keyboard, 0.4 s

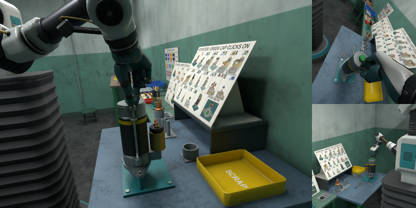R -68 109 464, 3 100 -1, 12 1 99, 0, tips 15 40 123, 25 55 126, 5 50 125, -10 42 56, -22 42 51. Base. Camera 361, -2 25 97, 100 7 0

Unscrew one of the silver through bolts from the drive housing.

> d1 r4 q2 thumb 1 -1 2
